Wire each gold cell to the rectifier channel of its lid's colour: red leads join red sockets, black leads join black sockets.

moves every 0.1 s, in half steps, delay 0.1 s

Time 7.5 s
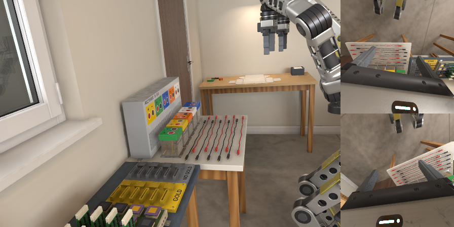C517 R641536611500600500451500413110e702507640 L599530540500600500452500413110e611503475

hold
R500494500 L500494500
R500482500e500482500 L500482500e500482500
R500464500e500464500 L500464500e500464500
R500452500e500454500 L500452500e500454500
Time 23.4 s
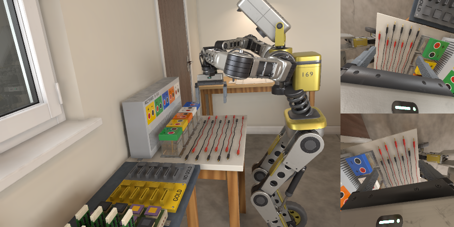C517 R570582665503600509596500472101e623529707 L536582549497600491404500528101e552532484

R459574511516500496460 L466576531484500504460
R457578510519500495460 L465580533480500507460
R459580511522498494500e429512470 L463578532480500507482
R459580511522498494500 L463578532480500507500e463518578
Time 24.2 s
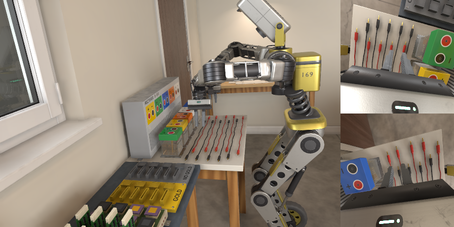C517 R553614670511593535596500472021e597537697 L521614563490593464404501528022e536542514

R468558507507500500500 L474558524
R478540506 L481540517
R486524504 L487524511
R494512503 L494512506
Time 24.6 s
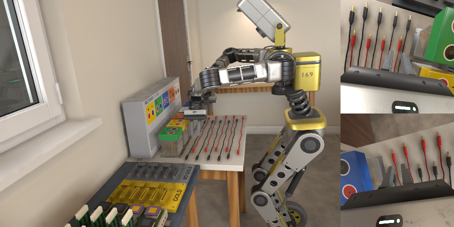C517 R546627672512591541596500472021e589545691 L516627568489591459404500528022e534549525

R497506501 L498506503
L500502500500500500500
hold
L500500500
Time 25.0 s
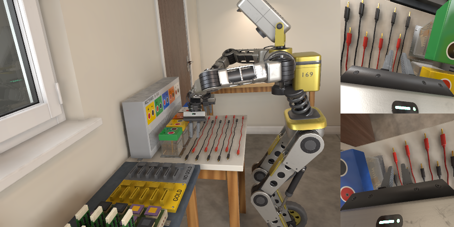C517 R545629672512591541596500472021e588546690 L515629568488591459404500528022e534551526

R500500500
R500504504500500500514 L499504497
R509526524 L494526475
R518548545e515516514 L491548453
R518554545 L489554452
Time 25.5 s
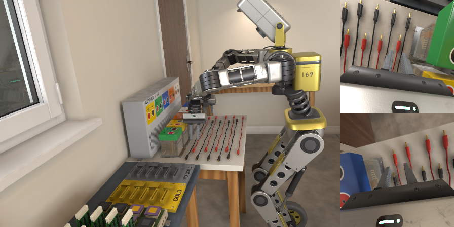C517 R547632675512591541596500472035e589547691 L514632565488591459404500528022e534551524

R511546529 L491546467
R504534516 L496530484
R500524507 L499516495
R499514502 L504506498
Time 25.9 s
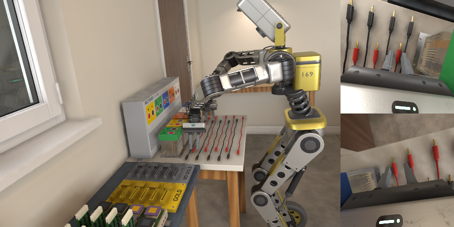C517 R548641681512591541596500472035e591551693 L513641559488591459404500528022e535556520

L508502498
L507504500
L502508501
L500508500
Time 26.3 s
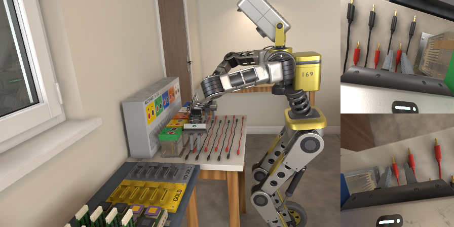C517 R548642681512590541596500472035e591552693 L514642559488591459404500528022e535557520

L500506500
hold
R501504498500498500465 L500504500500500500478
hold
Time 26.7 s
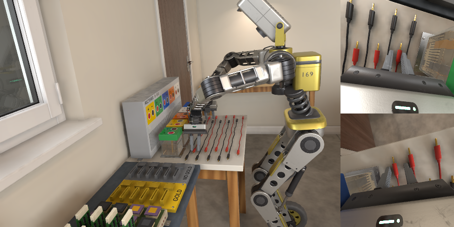C517 R548642681512590541596500472035e591552693 L514642559488591459404500528022e535557520

hold
hold
hold
hold
R508482495 L506474497e499476490
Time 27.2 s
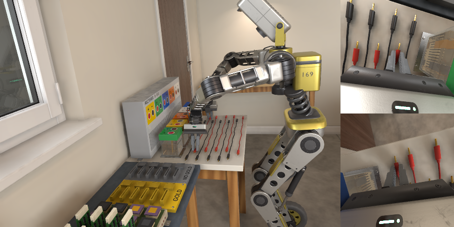C517 R548642681511590541596500473010e591552693 L514642559488591459404500528010e535557520

R513458487497502501500 L515442495500502500500
R512434472493506508500 L516412493503510502500
R507424456487512513500 L514404492505518503500
R499426442482516519500 L507406492507526504500
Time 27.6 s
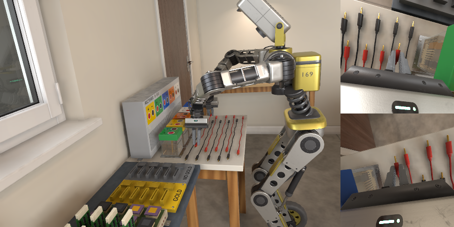C517 R550634678510592539596502471010e594547695 L516632558486591461405499531010e536550516

R491434432480518523500e517468510 L502418492507530504500
R483444430479518525500 L495430492507530504500e518454457
R478452427479516525500 L491440492507530504500
R474458426477516524500 L489448496507530504500
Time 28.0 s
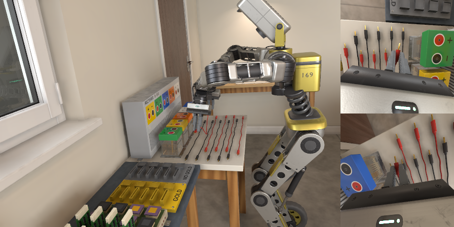C517 R549620664498597525590512459010e598541698 L517614556476592470413494550010e539540505

R472464425477518524500 L486458496509530505500
R468466423479518525500 L481462496509530505500
R468470423479518525500 L480464498509532505500
R465474426479518525500 L479468497509532505500
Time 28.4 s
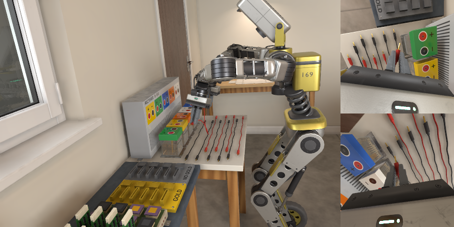C517 R543612649483598511581520445010e596540697 L514604555467593482427488567010e543535496

R465476426478516526500e480500483 L476472497509530505500
R463478425478516526500e478500482 L475474499509530505500
R462478427476518525500e475506479 L475476499509530505500
R459482427477518524500 L473480498509530505500
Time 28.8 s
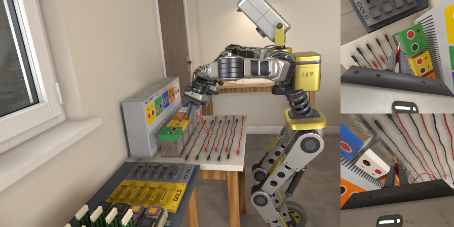C517 R534606631463593497567524430010e590540692 L508597555461592498447480582010e550535487

R459484427479518525500 L470482499509530505500
R458486429479518525500 L469484501509530505500
R457488431478518526500 L468486502509530505500
R454488431478516526500 L467488501509532505500
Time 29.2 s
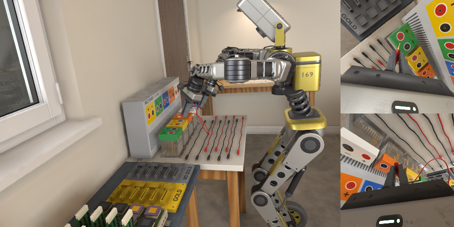C517 R527603617449585490555523419010e585543687 L503593555459590510465474590010e553536483

R454490431479516525500e468528456 L464490502509532505500
R453492433479518525500e467530453 L461492503509530505500
R452496435478518526500e469536450 L461494503507530504500
R452498439478518526500e473546447 L458496505507532504500
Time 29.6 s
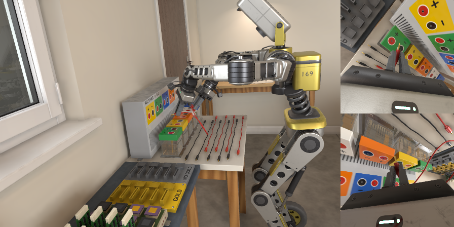C517 R515600601431570484538517409010e577552675 L494591555460588527489466594010e555538480

R451498441479518525500 L452496507509532505500
R448502446479518525500 L448500509509530505500
R445506451479516525500 L444502509509530505500
R449510465480514523500 L445506511509528505500
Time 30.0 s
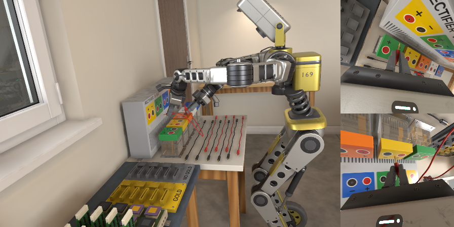C517 R506600590419556484525509404010e573560666 L485590557465585539509461592010e553540482

R456512476484512519500 L447508511507522504500e475508531
R467510490491508511500 L459508511502514504500
R479508497497504505500 L470504508
R489506503 L484502504
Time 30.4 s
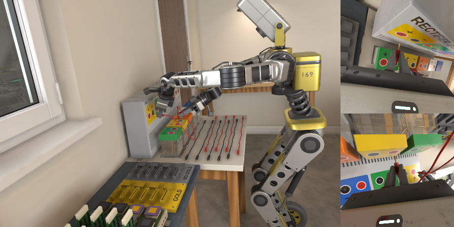C517 R496603584411543486515501401010e572568658 L474592559470582549525458587010e548542488

R496504502 L492502502500500500500
R499502502500500500500
hold
hold
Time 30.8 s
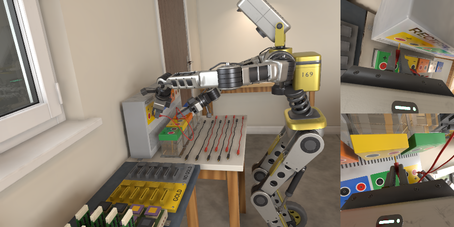C517 R495603584410542487515501401010e572569657 L472592560470582549525458587010e546542490

hold
R497504501 L495500501
R496510500 L489500503
R497512498e499500497 L488502505
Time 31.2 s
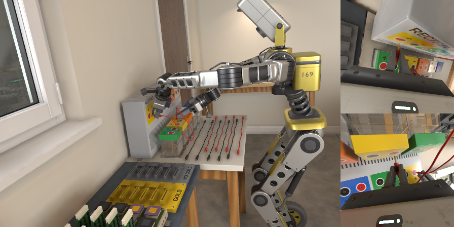C517 R495604585410542487515500401010e572569657 L472592560470582549525458587010e546542490

R498512499e499500497 L488500505
R500514500e501504498 L488500505
R500518500 L485500505
R500518500
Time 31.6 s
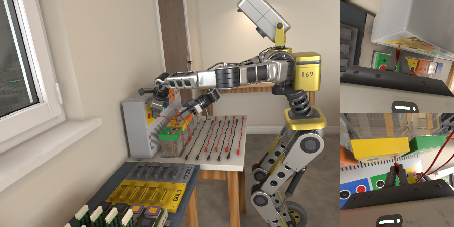C517 R494606584410541487515501401010e572570657 L469592561470582548525458587010e544543493

L494500503
hold
hold
hold
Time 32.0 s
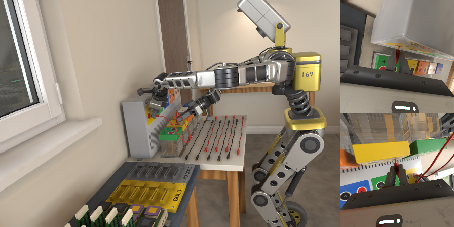C517 R494607584410542487515501401010e572571656 L468592561470582548525458587010e544543494

R500518500 L485500505
R500532500 L473500507
R498538499 L470500508
R498540499 L472500509
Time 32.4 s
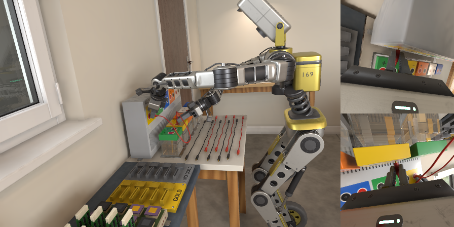C517 R495609584410541487515501401010e573572656 L466592561471582548525458587010e543543496

R498534499 L474500508
R500532500 L478500506
R500514500 L492500502
R500498500e495484504 L505500499
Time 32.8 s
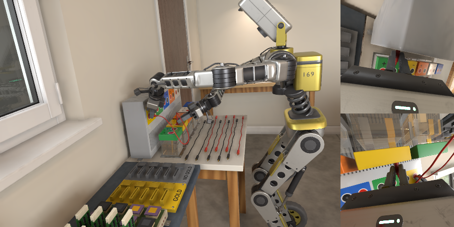C517 R495610584409539487514501401010e573574656 L466592561472583548525458587010e542544498

R500494500e495484501 L508500498
Re497490501
hold
hold
